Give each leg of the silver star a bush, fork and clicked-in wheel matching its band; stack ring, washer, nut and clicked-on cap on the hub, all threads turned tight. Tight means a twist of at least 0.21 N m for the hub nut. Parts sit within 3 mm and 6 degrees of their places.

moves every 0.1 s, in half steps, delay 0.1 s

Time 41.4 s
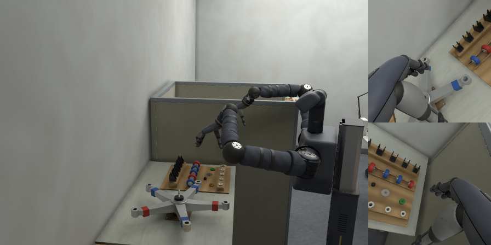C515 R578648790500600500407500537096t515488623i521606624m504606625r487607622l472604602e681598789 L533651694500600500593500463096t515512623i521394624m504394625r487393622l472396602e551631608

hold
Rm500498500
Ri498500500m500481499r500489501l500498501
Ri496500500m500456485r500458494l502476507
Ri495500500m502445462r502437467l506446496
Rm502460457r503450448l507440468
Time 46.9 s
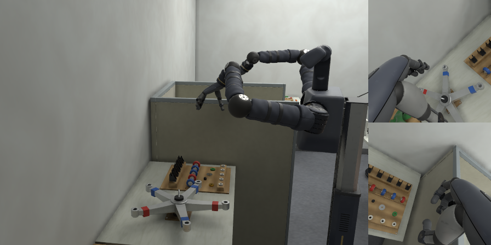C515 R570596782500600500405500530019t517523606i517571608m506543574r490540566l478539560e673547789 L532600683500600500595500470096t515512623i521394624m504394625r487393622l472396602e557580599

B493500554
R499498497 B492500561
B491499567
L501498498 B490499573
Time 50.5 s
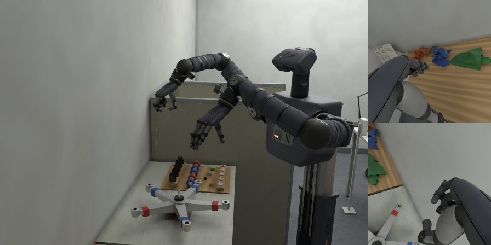C515 R478596649501600500410501456019t517523606i517571608m506543574r490540566l478539560e549547725 L519600551501600500590499544096t515512623i521394624m504394625r487393622l472396602e598579508

hold
hold
hold
hold
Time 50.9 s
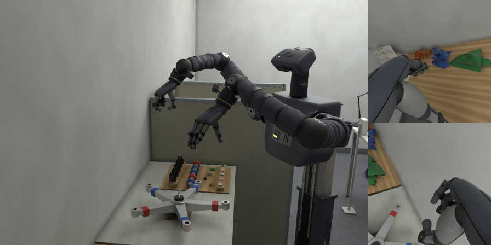C515 R478596649500600500410500456019t517523606i517571608m506543574r490540566l478539560e547547725 L519600551500600500590500544096t515512623i521394624m504394625r487393622l472396602e594580507

hold
hold
hold
hold
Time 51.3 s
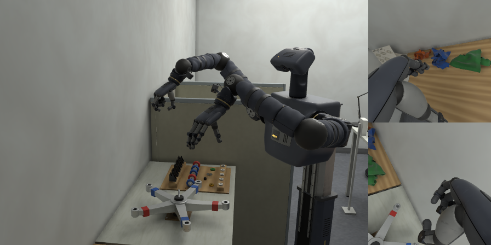C515 R477596649500600500410500457019t517523606i517571608m506543574r490540566l478539560e548547725 L518600551500600500590500544096t515512623i521394624m504394625r487393622l472396602e593580507

hold
hold
hold
R497502501
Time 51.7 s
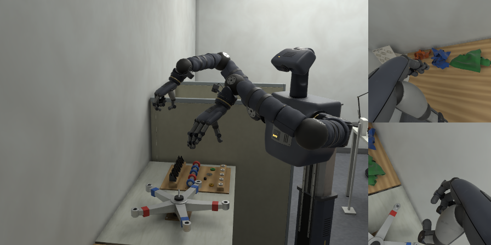C515 R477596650500600500410500457019t517523606i517571608m506543574r490540566l478539560e548547725 L518600551500600500590500544096t515512623i521394624m504394625r487393622l472396602e593580507

R498502504498498499500
R497502507498496499500
R493506510496494500500e490528517
R489510515496492500500e487540525
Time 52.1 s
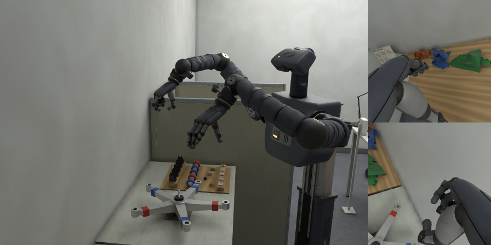C515 R477596651500600498411500454019t517523606i517571608m506543574r490540566l478539560e547550727 L518600551500600500590500544096t515512623i521394624m504394625r487393622l472396602e593579507

R484512521494490499500e487548529
R483514528494490499500e491552531
R483518534491490500500e492562533
R480520539490490502500e494572537
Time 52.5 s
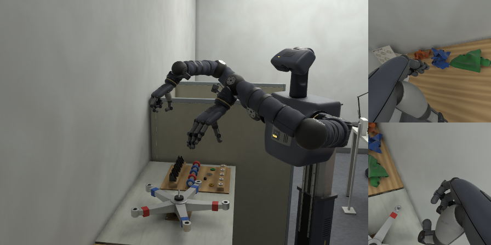C515 R473600656501600493415497448019t517523606i517571608m506543574r490540566l478539560e544561733 L518600551500600500590500544096t515512623i521394624m504394625r487393622l472396602e593580507

R478526549490490502500e498580539
R477534562490490502500e504586539
R476542573489492504500e513594541
R480548583489496504500e520596538
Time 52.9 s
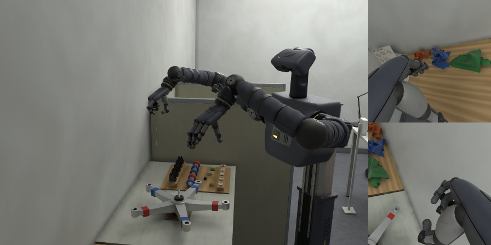C515 R469605666500599487418492443019t517523606i517571608m506543574r490540566l478539560e544574740 L518600551500600500590500544096t515512623i521394624m504394625r487393622l472396602e593580507

R484556596489498504500
R490566605491500505500
R497574615493502506500e551602529
R508584624493504506500e562600523
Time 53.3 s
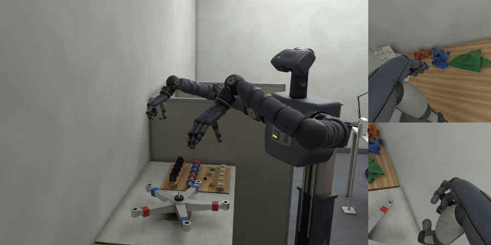C515 R465618686496598479419485443019t517523606i517571608m506543574r490540566l478539560e550596747 L518600551500600500590500544096t515512623i521394624m504394625r487393622l472396602e593580507

R520594636496508505500e575598518
R535600638498510504500e581596510
R551604641501512503500e588584504
R567608639502514501500e595576499
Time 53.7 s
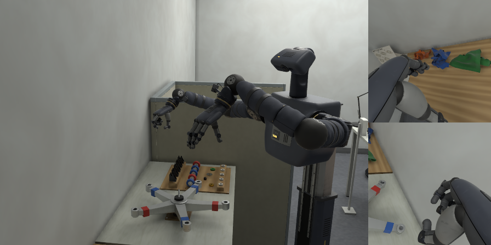C515 R472641719491597476416480450019t517523606i517571608m506543574r490540566l478539560e570622751 L518600551500600500590500544096t515512623i521394624m504394625r487393622l472396602e593579507

R585608639505516498500e598568491
R600606634508516497500e601560486
R614602628510514498500e600548481
R625594617511514496500
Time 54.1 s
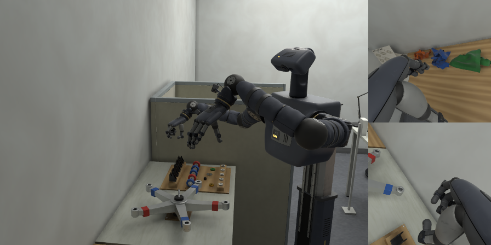C515 R489661745490598481411482458019t517523606i517571608m506543574r490540566l478539560e586632750 L518600551500600500590500544096t515512623i521394624m504394625r487393622l472396602e593580507

R634586606511514494500
R639578595511514494500
R638568584510514491500
R635556571510512491500
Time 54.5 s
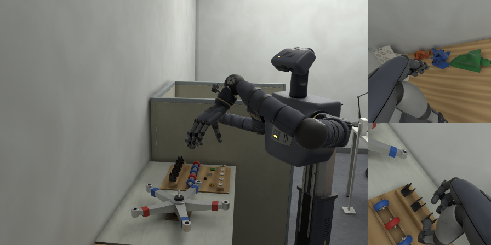C515 R521681770492599490406489468019t517523606i517571608m506543574r490540566l478539560e612641742 L518600551500600500590500544096t515512623i521394624m504394625r487393622l472396602e593579507

R628546557510510491500
R619538547509508491500
R604530538508508493500
R588522528507506494500
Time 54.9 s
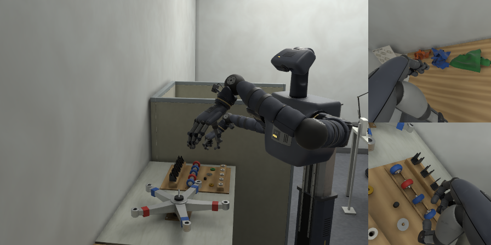C515 R544689780497600496404496473019t517523606i517571608m506543574r490540566l478539560e623641737 L518600551500600500590500544096t515512623i521394624m504394625r487393622l472396602e593580507

R570518520505506494500
R549512513504504495500
R528506506
hold
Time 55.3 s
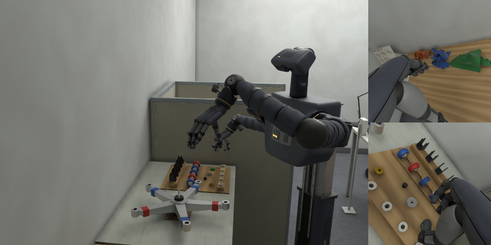C515 R558692784500600500403500476019t517523606i517571608m506543574r490540566l478539560e631640733 L518600551500600500590500544096t515512623i521394624m504394625r487393622l472396602e593579507

R502500501
hold
hold
R502516501e487524490
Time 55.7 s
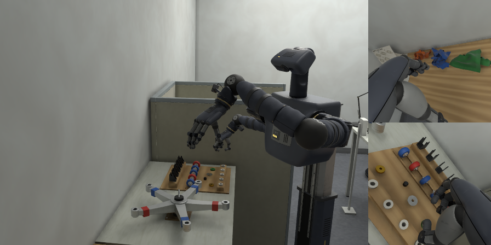C515 R558692784500600500403500476019t517523606i517571608m506543574r490540566l478539560e631640733 L518600551500600500590500544096t515512623i521394624m504394625r487393622l472396602e593579507

R504534502e479540484
R504558502e476538485
R505572504e478528490
R505580504
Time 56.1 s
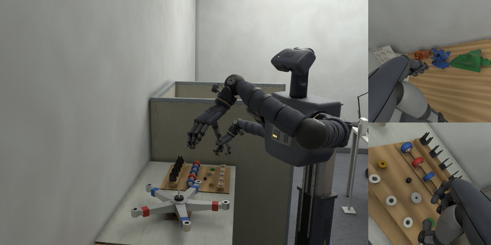C515 R559701785500600500403500476019t517523606i517571608m506543574r490540566l478539560e627646730 L518600551500600500590500544096t515512623i521394624m504394625r487393622l472396602e593580507

R505576504
R503558503
R502540501
R500522500
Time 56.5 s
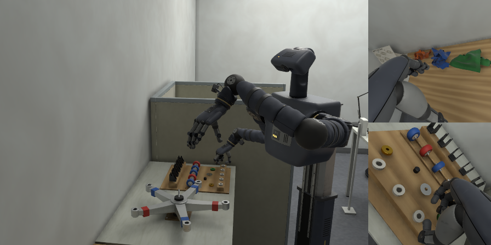C515 R560715785500600500403500476019t517523606i517571608m506543574r490540566l478539560e622651729 L518600551500600500590500544096t515512623i521394624m504394625r487393622l472396602e593580507

hold
hold
hold
R503512499
R501524498
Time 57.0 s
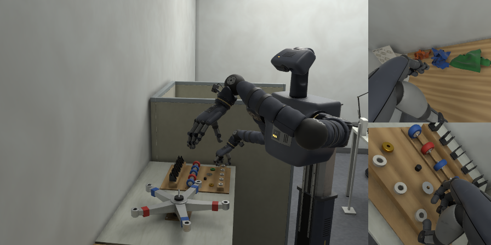C515 R560717785500600500403500476019t517523606i517571608m506543574r490540566l478539560e621652729 L518600551500600500590500544096t515512623i521394624m504394625r487393622l472396602e593580507

R500530500
R500528500
R500522500
R500516500
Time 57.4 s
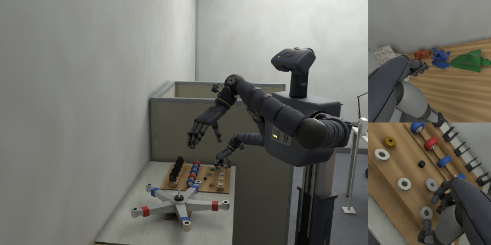C515 R560723785500600500403500476019t517523606i517571608m506543574r490540566l478539560e619653729 L518600551500600500590500544096t515512623i521394624m504394625r487393622l472396602e593580507

R500510500
R500506500
hold
hold
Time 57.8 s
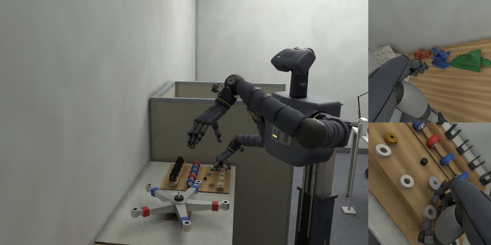C515 R560725785500600500403500476019t517523606i517571607m506543574r490540566l478539560e618654729 L518600551500600500590500544096t515512623i521394624m504394625r487393622l472396602e593580507

Rt500504500i500496500
Rt501505500i501495500
hold
Ri500495500
Ri500495501
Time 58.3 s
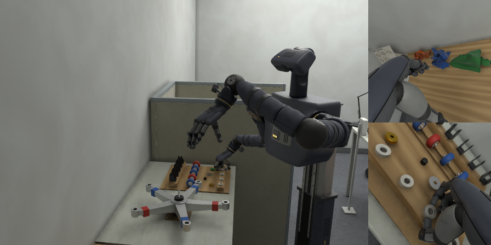C515 R560725785500600500403500476013t517527607i518566607m506543574r490540566l478539560e618654729 L518600551500600500590500544096t515512623i521394624m504394625r487393622l472396602e593580507

Rt500502500
Rt500507496i501492496m500500499r500500499l501500499
Rt501518491i503484490m500500497r500500497l501500497
Rt502525486i505478484m500500497
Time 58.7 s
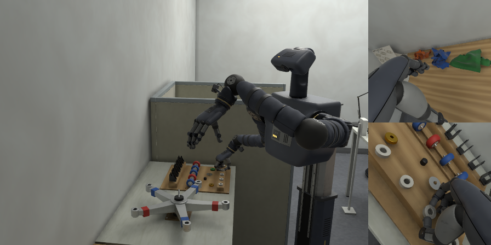C515 R560725785500600500403500476010t518528606i518563608m506543573r490540566l479539559e618654729 L518600551500600500590500544096t515512623i521394624m504394625r487393622l472396602e593580507

Rm500500497r500500497l501500497
Rt503527484i506475483m500500497r500500497l501500498
Rm500500497r500500497l500500498
Rm500500497r500500497l500500498
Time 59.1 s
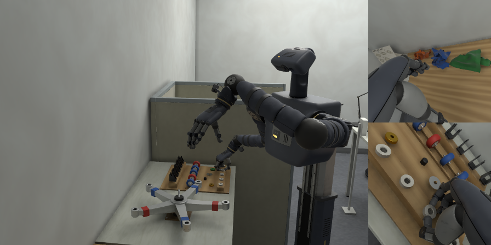C515 R560725785500600500403500476009t518529607i518564608m506543569r490540562l479539556e618654729 L518600551500600500590500544096t515512623i521394624m504394625r487393622l472396602e593580507

hold
R500494500m500500497r500501497l500501498
R500486500
R500478500
